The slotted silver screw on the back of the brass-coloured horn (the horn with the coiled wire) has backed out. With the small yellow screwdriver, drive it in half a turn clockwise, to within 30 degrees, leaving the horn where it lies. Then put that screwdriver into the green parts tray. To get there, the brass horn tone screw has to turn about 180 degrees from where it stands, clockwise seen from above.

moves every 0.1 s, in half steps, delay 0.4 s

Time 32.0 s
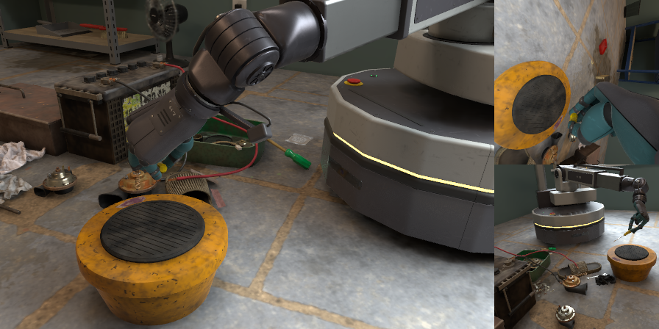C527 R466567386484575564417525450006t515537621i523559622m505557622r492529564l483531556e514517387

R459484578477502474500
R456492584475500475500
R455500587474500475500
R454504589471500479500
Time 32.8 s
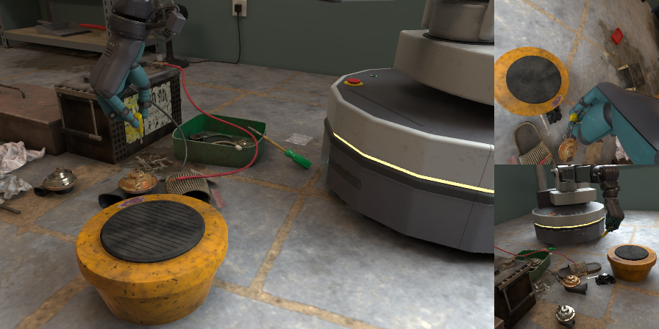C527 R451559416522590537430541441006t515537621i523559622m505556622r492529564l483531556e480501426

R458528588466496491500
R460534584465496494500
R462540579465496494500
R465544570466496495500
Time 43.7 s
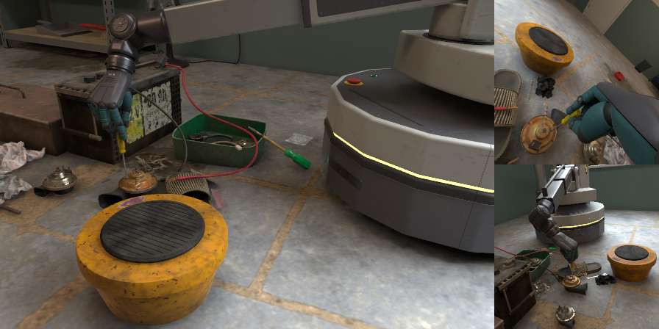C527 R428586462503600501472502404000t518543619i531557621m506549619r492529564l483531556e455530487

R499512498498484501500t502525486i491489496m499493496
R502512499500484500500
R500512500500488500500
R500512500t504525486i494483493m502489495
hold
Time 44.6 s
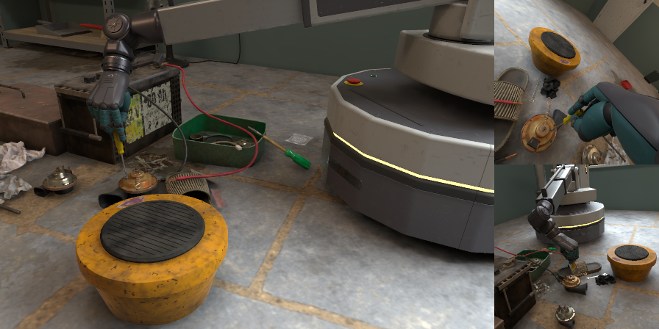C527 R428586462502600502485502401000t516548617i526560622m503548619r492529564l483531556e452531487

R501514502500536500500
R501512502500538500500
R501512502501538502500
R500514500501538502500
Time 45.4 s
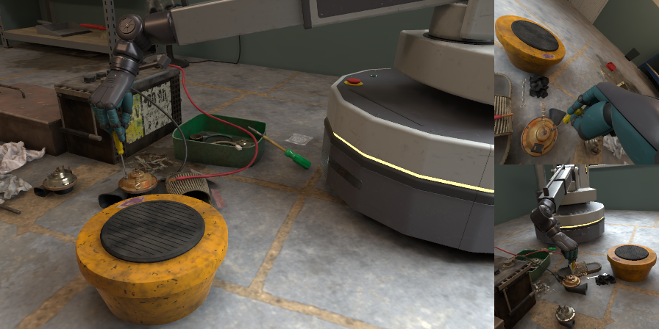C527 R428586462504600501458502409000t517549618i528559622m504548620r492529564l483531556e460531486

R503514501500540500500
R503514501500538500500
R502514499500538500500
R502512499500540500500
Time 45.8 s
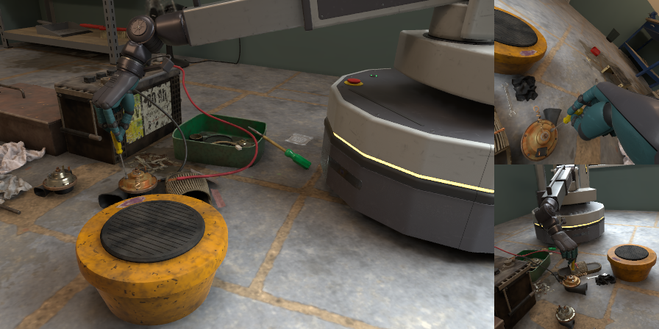C527 R428586462503600500432502426000t516549617i528558621m504549621r492529564l483531556e467531484

R502514499500540500500t505520488i493486495m500485492
R502514499499536498500
R501512497499524498500
Rt504521487i494486494m500483491
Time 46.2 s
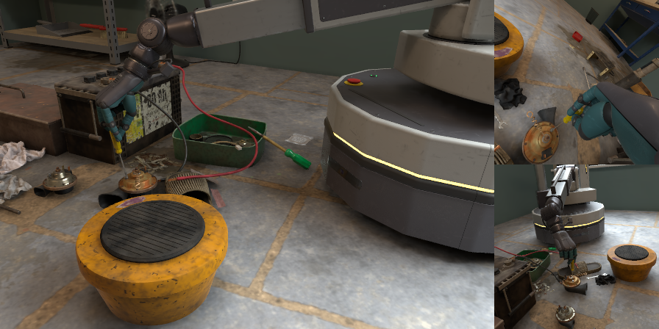C527 R428586462503600499417502445000t515550617i528556621m504551621r492529564l483531556e473531479

Ri496485494m499486492
hold
R500500500t504521487
Rt502516492i494490496m499490495r500500499l501500501
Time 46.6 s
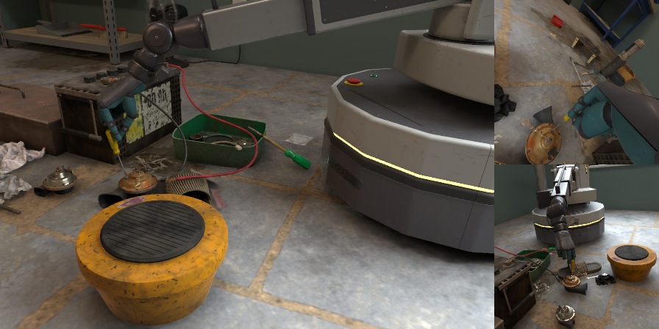C527 R428588462503600498405502469000t516552617i524554621m506549621r492529564l483531556e476531475

Rt502509496i495494498m500497499l501500502
Rt501507497i496495498m500498499r500501501l501500503
Rt502510494i498492497m499497499l501500504
Rt501505497i499495498m499499500r500500498l501500500
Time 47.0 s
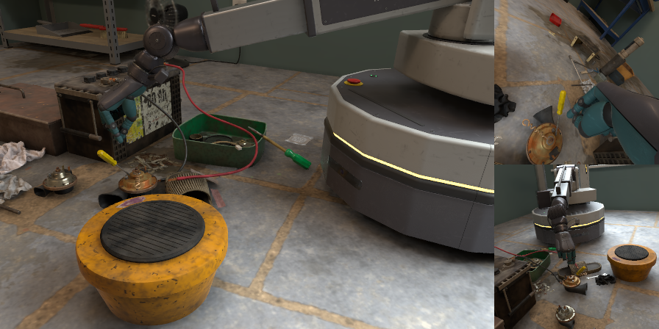C527 R428588462503600499405502470000t516555616i527550620m505543618r492529564l483531556e476532474

Rt500499500i499498499m499502502l501500497
Rt499493503i500502501m500505503
Rt498490504i500503501m500506504r499500499l501500502
Rt498491503r499501504l500501507
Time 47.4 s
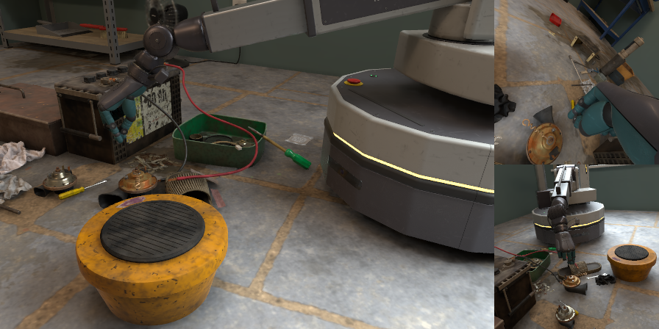C527 R428588462503600499405502470000t515555617i524551620m506543619r492529565l483531558e477532474

Rt497491503i501501500r499501507l500501509
Rm499506503r500501506l500501508
Rr500500504
Rt496491503i501502501
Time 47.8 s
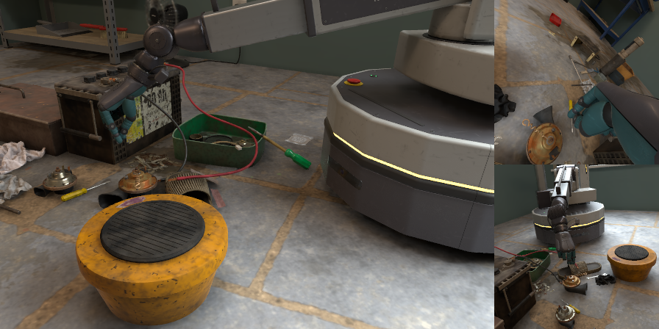C527 R428588462503600499405502470000t515555616i525553621m504544620r492529563l483531555e477532474

hold
Rt496492502i501502501m498506504r500500499
Rt496492502
Rl501500500
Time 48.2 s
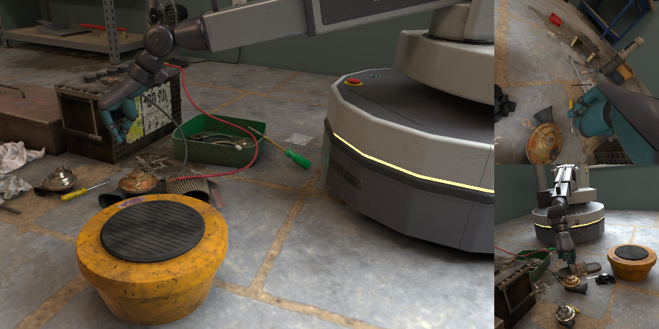C527 R428588462503600499405502470000t516554616i526553620m505543620r492530572l482531564e477532474

Rt496493502i502502501m498506504r500500498
Rt495488504i502509502m498505502
Rt494471507i501521503m500498495r499500500
Rt492452507i496536501m497495483r499500502l500501502
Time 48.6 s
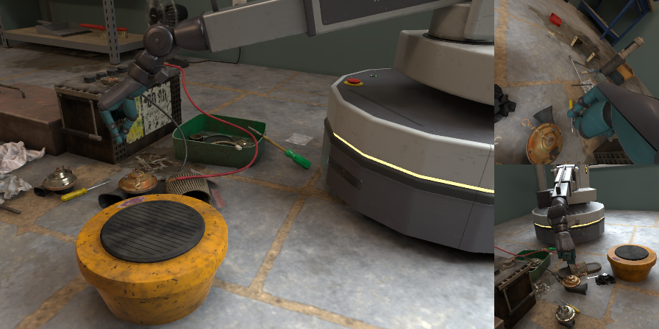C527 R428588462503600499405502470000t515553616i526553621m504543620r492530573l482531565e477532475

Rt492446504i494541497m498492471r499501503l500500504
Rt494457499i494530496m498496473r500501503l500501506
Rt502478497i496517496m500499487r500501503l500500504
Rt504488498i496507498m501503496r500501502
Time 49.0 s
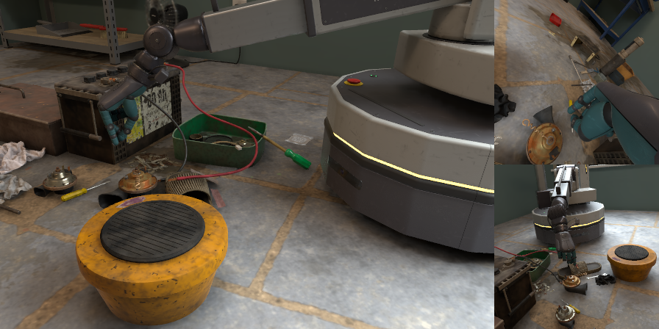C527 R428588462503600499405502470000t516548617i528561623m505541619r492530572l483531564e477532474

Ri495503499m501503499r500500501l500501502
Rt502503500i495499500m502502498
R496502500498506501500t502509500i497495501m502501498
R489504501496512500500t501513500i498492502
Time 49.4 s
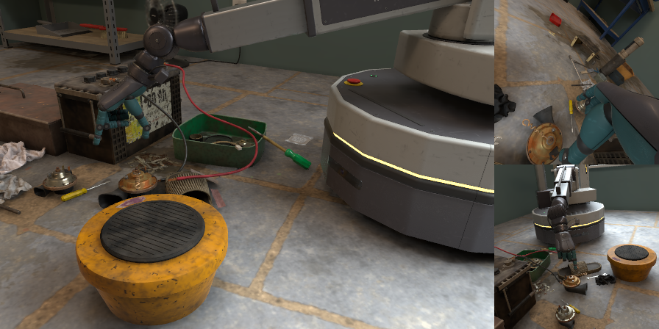C527 R428588462503600499405502470060t510493621i522602620m502534590r491531577l482531569e477532474

R485506501494518501500t501512500i499491502m501500499
R481508503492524502500t501512501
R480508504493528504500t501510501i500495502m501500499
R479508502493530504500t501509501i499496501
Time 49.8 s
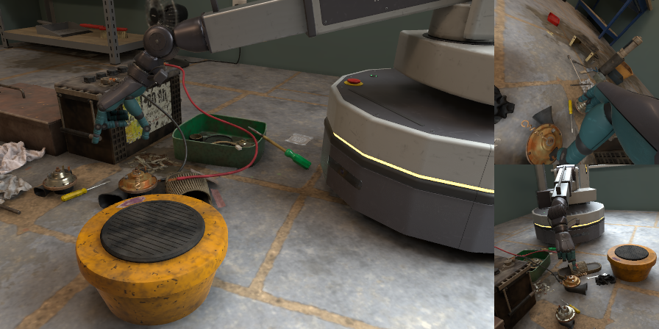C527 R428588462502600498404502472061t513493621i517602619m504537588r491531578l482532570e477532474

R480508501490528503500i499495501
R479508502490528503500t500505500i499493501
R479508502492528502500t500504500i500490501
R480508501493528504500t500504500i500490501
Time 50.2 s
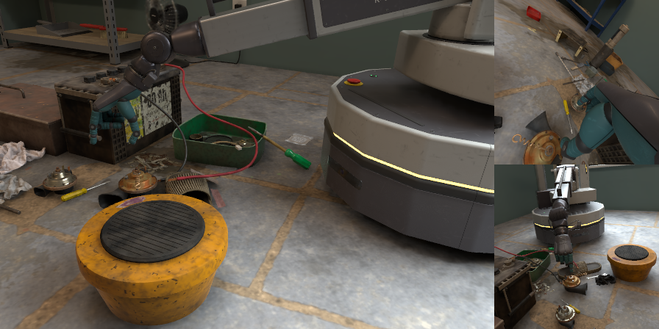C527 R423590462500600492400499491041t514509622i516593622m505537587r491531578l482532570e475534473

R480510501493528504500t500504500i500489500
R479510502492528502500t500504500i500489500
R479512502490528503500t500504500i500491500
R479516502491528505500t500505500i500491500
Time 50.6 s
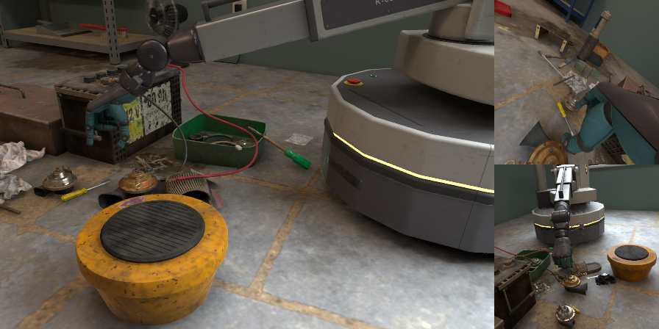C527 R419592462496599485401498512030t515515622i515584623m506537587r491531578l482532570e473536471

R477522503493528504500t500506500
R474528502492526502500t500507500i500495500
R473536501492526502500t500504500
R473540501492526502500t500504500
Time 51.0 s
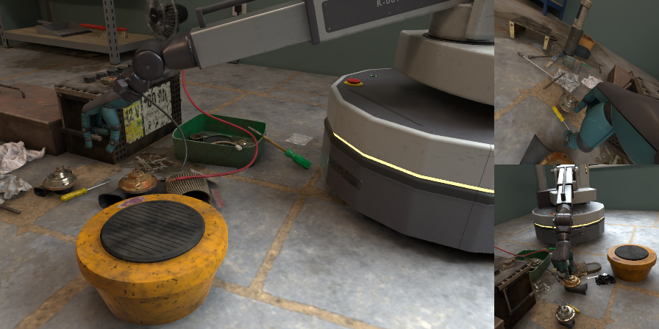C527 R415593462491598481405497530020t515519622i515573623m506537587r491531578l482532570e471539468

R474542502493524504500t500503499i500496499
R474544502493524504500t501510497i501489498m501499497r500499497l501500498
R476538501494520501500t500502500i500501500m501500500r500500499l501500500
R480530501496516500500t501506498i501496499m500499499r500500499l501500500
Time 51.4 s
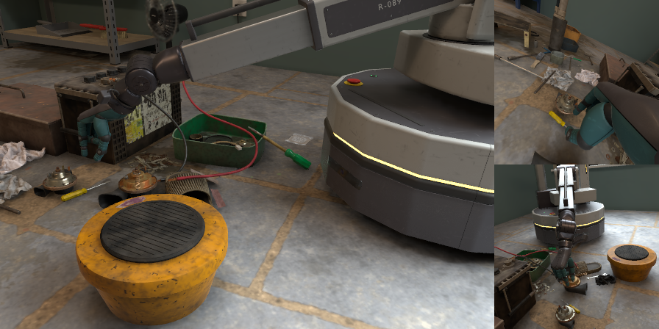C527 R409599463485596477413498549010t515526622i515566623m506537587r491531578l482532570e466545466

R488524502496512502500t499497501i499506501m500500502r500500501l500501502
R491518500498510501500t500498501
R496510500
hold
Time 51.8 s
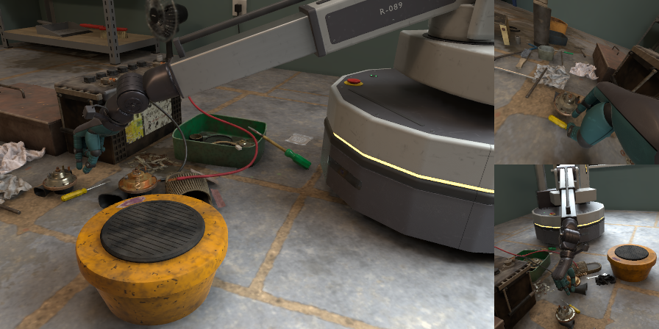C527 R403609463479594475423500564002t515532621i516561622m507536585r491531577l482532569e461554463

Ri500501500
hold
R500502500
R500514500
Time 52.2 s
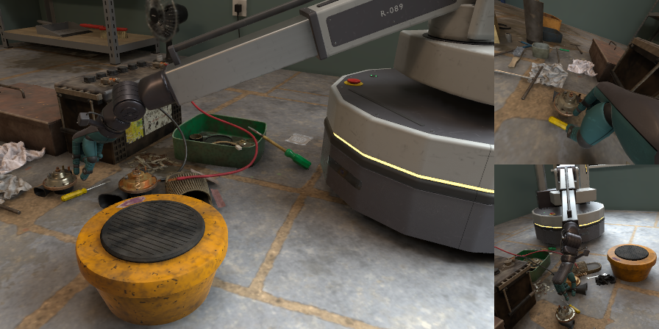C527 R401612463477594475427500568006t515530622i515565623m506536587r491531578l482533571e459557462

R498530501
R499538503
R499540503
R501530502
R500520500
R500512500
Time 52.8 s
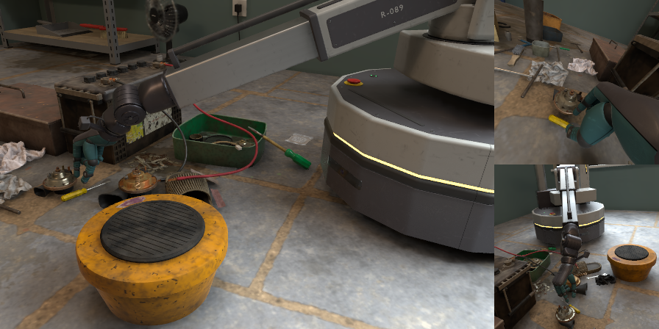C527 R401615463477594475427500568006t515530622i515566623m506536587r491531578l482533571e458560462

hold
hold
hold
R500502500
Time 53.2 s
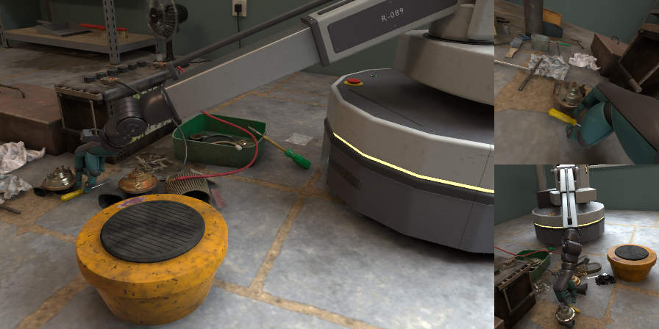C527 R401622464477594475427500568006t515530622i515565623m506536587r491531578l482533571e458566462

R500504500
R500506500
R500506500
R500506500
R500506500
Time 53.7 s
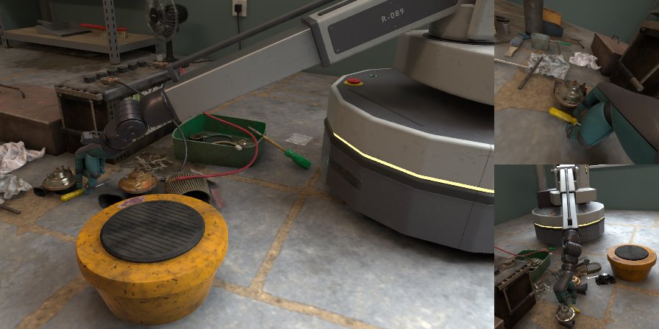C527 R401623464477594475427500568006t515530622i515565623m506536587r491531578l482533571e458567462

R500506500
R500500500
hold
hold
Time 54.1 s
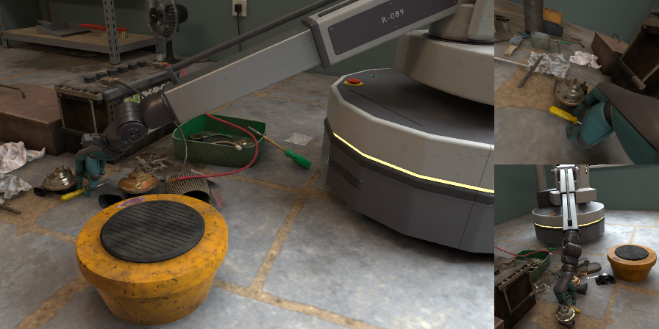C527 R401624464477594475427500568006t515530622i515565623m506536587r491531578l482533571e458568462

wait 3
Rt499504500i500497500
Rt500505500i501495499
Rt500505500
Rt500505500i501496500
Rt500504500i500502501
Rt500504498i499503500m500500499r500500499l501500500
Rt501511495i501494498m500499497r500499496l501499497
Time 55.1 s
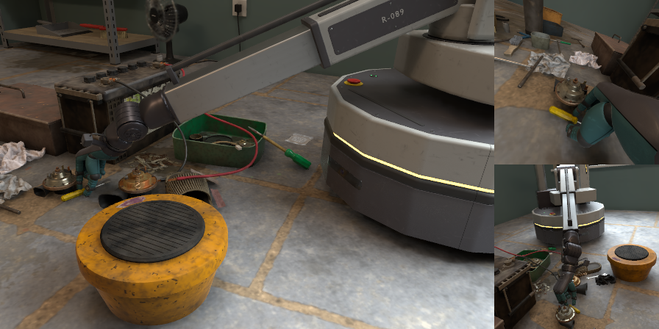C527 R401624464477594475427500568003t515532622i516563622m506536587r491531578l482533571e458568462

Rt502516492i502486496m500498496l502499496
Rt501507497i501493498m500498496r500499496
Rt500505499i500495499m500498496r500499496l502500496
Rm500498496r500499496l501499496
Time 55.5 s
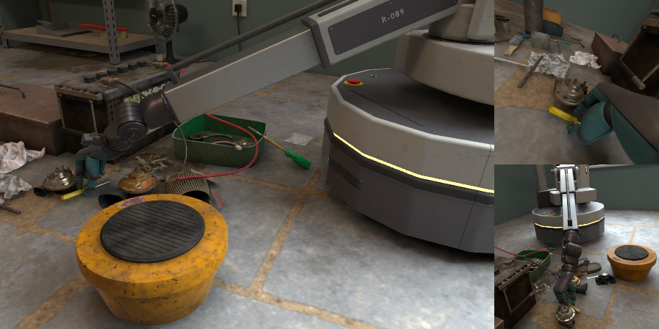C527 R401624464477594475427500568000t515536622i516563622m506536587r491531578l482533571e458568462

Ri501494499m500498496r500499496
Rm500499496r500499496l501499496
Rm500499496r500499496l501500496
Rm500499496r500499496
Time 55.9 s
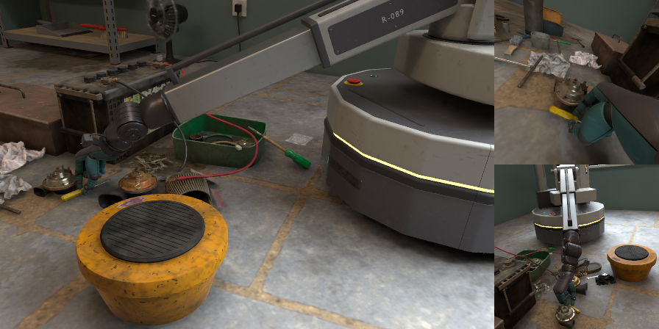C527 R401624464477594475427500568000t516538620i516563622m507534583r492530574l483531566e458568462

R502492499m500499496r500499496l500500497
R504478495500498500500m500499496r500499496
R509460491500496500500
R513444486500494500500t501506498m500500497r500500497l500501499
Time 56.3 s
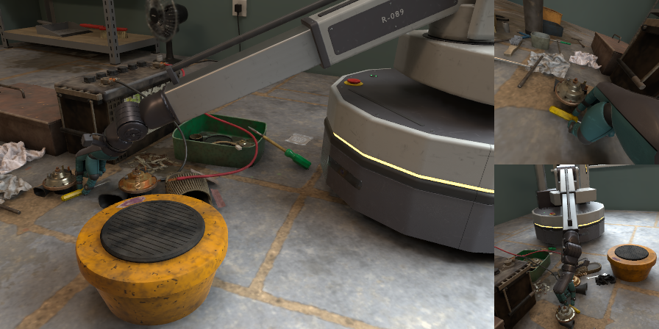C527 R401624464477594475427500568000t515538621i516563622m507533578r492529570l483530561e458568462

R519430481500490500500
R529418469500484500500
R538418455500478500500t501507497i500493498m500501498r500501498l501500500
R545424447500472500500t501509496i501491498
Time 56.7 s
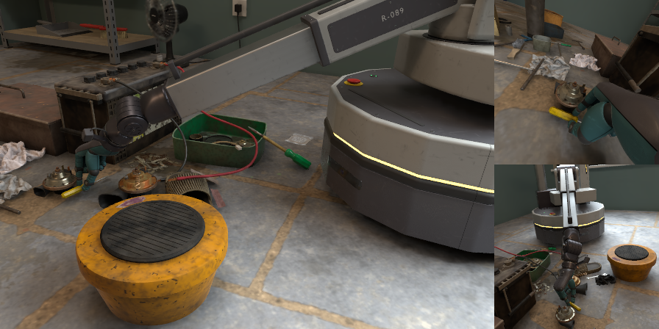C527 R402619463477594475426500567000t515538621i516563622m507532574r492528566l483530558e459564461

R548434441500468500500t502511495i502489497
R553442434497466499500t502513495i502487497
R553452429497464499500t502515494i502484496
R555460428500464500500t502517493i502482495
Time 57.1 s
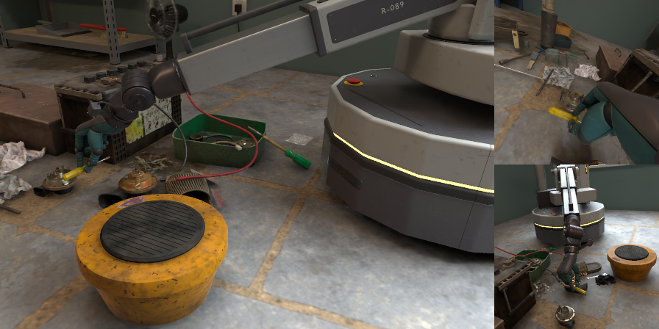C527 R408603456480594473419500559000t515538621i516563622m507532572r492528565l483531557e466549459

R554470427500464500500
R556476426499462498500t502521492i503481494
R556482426497462499500
R555488424497462499500
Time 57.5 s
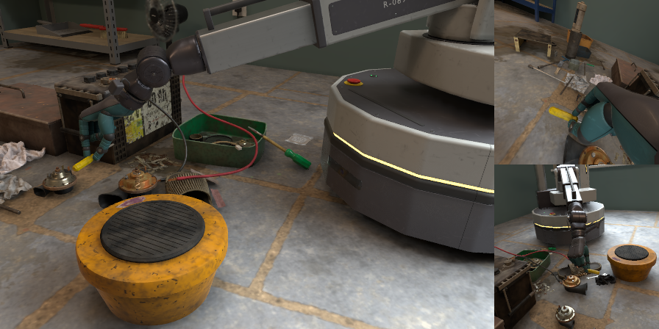C527 R420590442487594469407500537000t515538621i516562622m507533570r492529564l483531556e477537455

R555490424499462498500
R555492424499462498500t504522490
R556494426499462498500
R555496424497462499500
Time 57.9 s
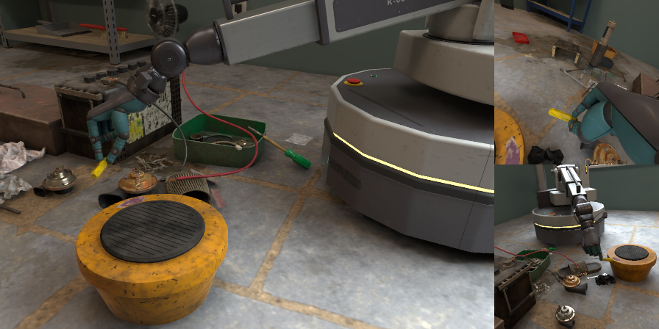C527 R430585428495594467401500515000t515539621i516560622m507533570r492529564l483531556e486532449

R556498421497462499500
R558502420499462498500
R559506419499464498500
R560510417499464498500
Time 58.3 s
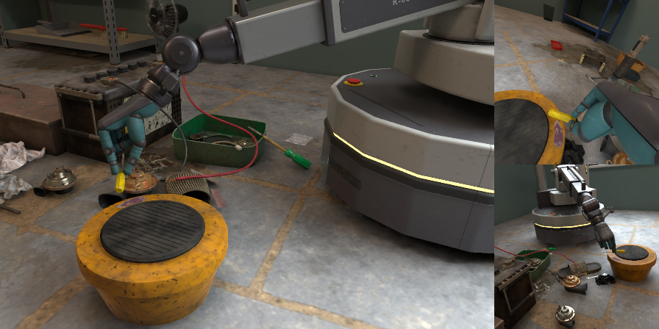C527 R443582412504594467401500487000t514539622i516559622m507533570r492529564l483531556e492530441

R557514423499468498500
R551518433499472498500
R539516446499478498500
R529512460499484498500
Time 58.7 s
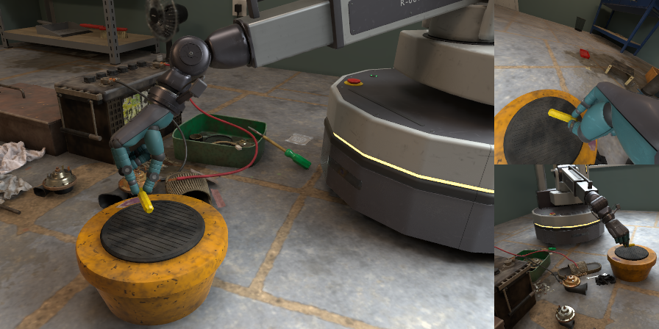C527 R457582393514594470409500458000t515539622i516559622m507533570r492529564l483531556e497530432

R518508475t505522489i503483494
R508504489498496501500
hold
hold
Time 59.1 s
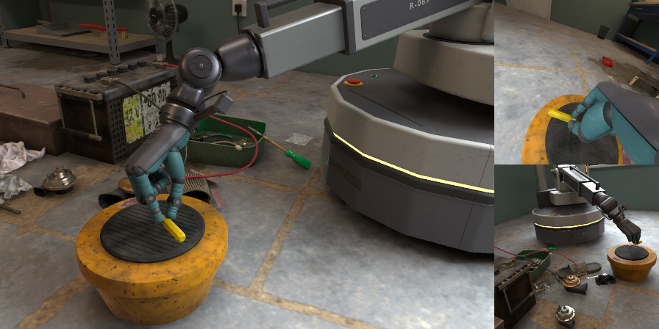C527 R468585379520594473420500440000t515539622i516559622m507533570r492529564l483531556e500532422

Rt504520491i503480494
R501506502498500496500
R503518505494500492500
R504522507491500491500
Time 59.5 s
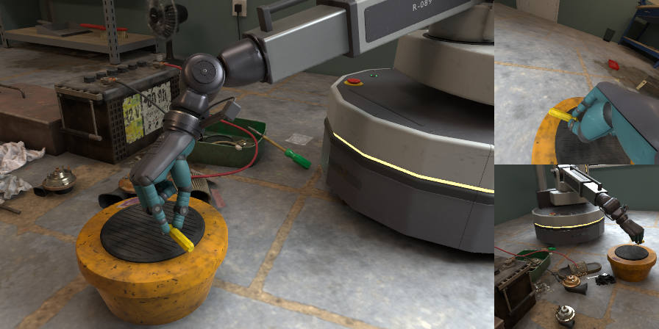C527 R471586376521594474423499436000t515540621i516561622m507533570r492529564l483531556e501533420

R503520505492500493500t504522489i503483494
R502512504493500495500
hold
hold
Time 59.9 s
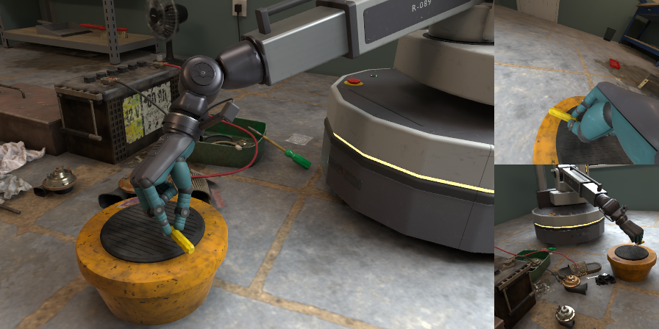C527 R471588376523593472423500437000t516539622i516559622m507533570r492529564l483531556e500535421

R500500500t503520491i503480494
hold
R500502500
R500504500
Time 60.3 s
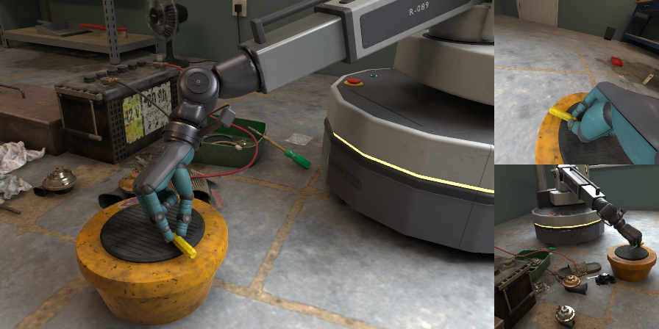C527 R472590377527591467423500436000t516540621i516561622m507533570r492529564l483531556e499539423

R500506500
R500506500t504522489i503483494
R500506500
R500500500
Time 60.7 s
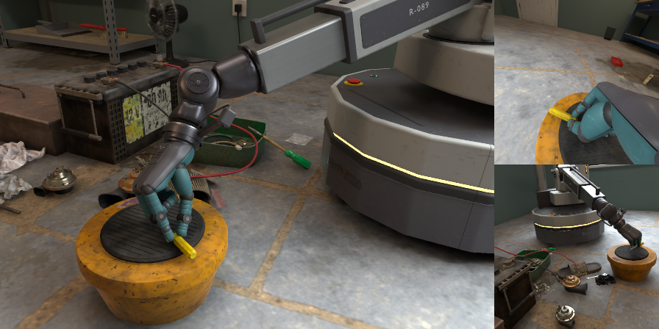C527 R472590377527591467423500436000t516539622i516559622m507533570r492529564l483531556e499539423

Rt502520491i503481494
hold
hold
hold
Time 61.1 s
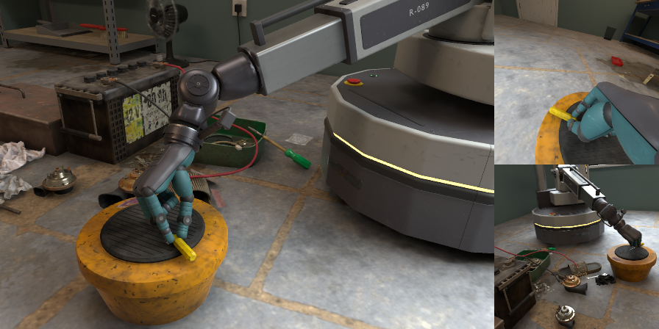C527 R472591377527591467423500437000t517540622i516560622m507533570r492529564l483531556e499540423

hold
Rt501510496i502490498
Rt500501500i500501500r500500501
Rt500499500r500500501
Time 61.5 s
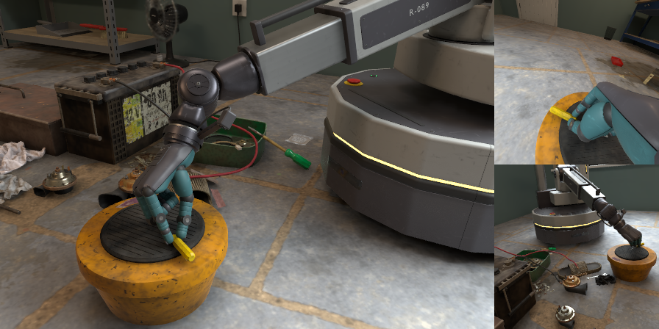C527 R472591377527591467423500436000t517541622i516561622m507533570r492529564l483531556e499539423

Rr500500499
Rt500499499i500501500r500500499
hold
Rt500495500i499505501m500500501r500500501l500500501
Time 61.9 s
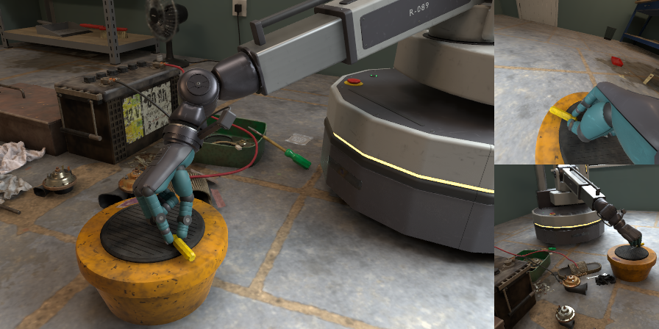C527 R472591377527591467423500436000t517539622i516562622m507533570r492529565l483531556e499539423

Rt499489500i499507501m500502505r499501506l500499505
Rt499491500m500501510l499500508
Rt499494500i500502500m500500509l500500508
Ri500498500m500502509r499502505l499501508
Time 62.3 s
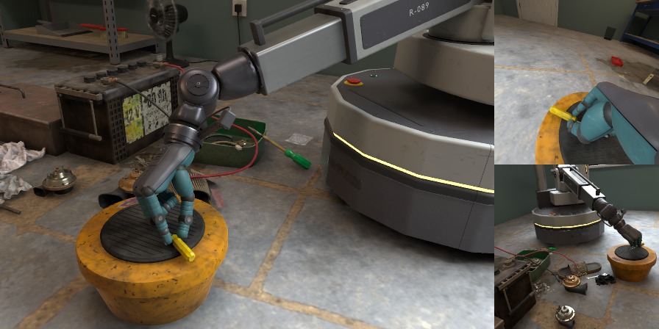C527 R472591377527591467423500436000t517538622i516563622m507533570r493528565l483531557e499539423

Rm499502507r500502505
Ri500498500m499502506r500501503l500502505
Rr500501503l500501502
Rm500501502l500501502
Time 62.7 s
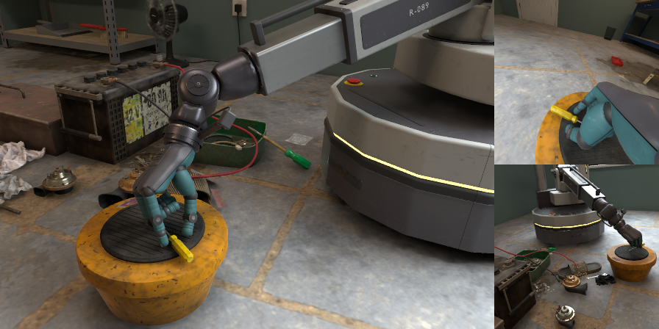C527 R472591377527591467423500436008t516529622i515570623m507534579r492529571l482531563e499540423

Rl500501502
hold
R500496500504500503500
R502488499510500506500
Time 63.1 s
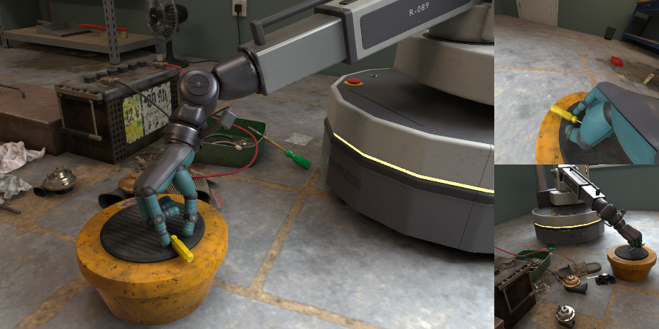C527 R472591377527591467423500436008t516528622i515567623m506536586r492531577l482532569e499540423

R504480498515502512500
R504476495523502517500
R506476495526502520500
R510480493527502522500
R512486494527502522500
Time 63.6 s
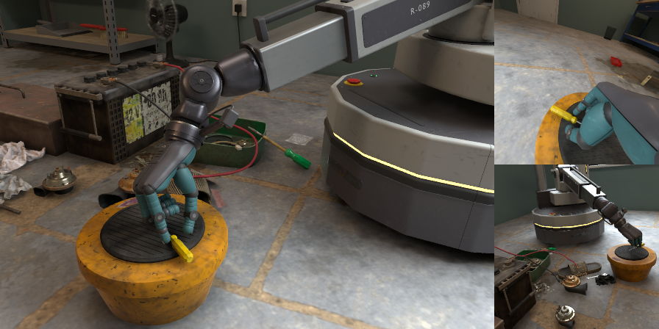C527 R472590377525592470423501437008t516528622i515567623m506536587r491532578l482533570e500538422

R514492493529502521500
R514496493529500521500
R514498493527500522500
R517500493527502522500
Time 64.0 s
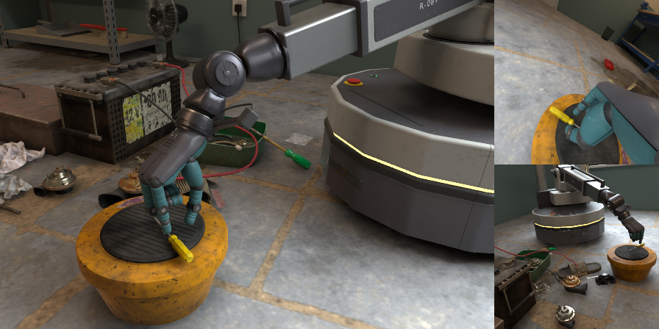C527 R473585376509599490421501438008t516528622i515567623m506536587r491532578l482533570e508530415

R517500493529502521500
R515502494529502521500
R512504494529502521500
R511506494529502521500
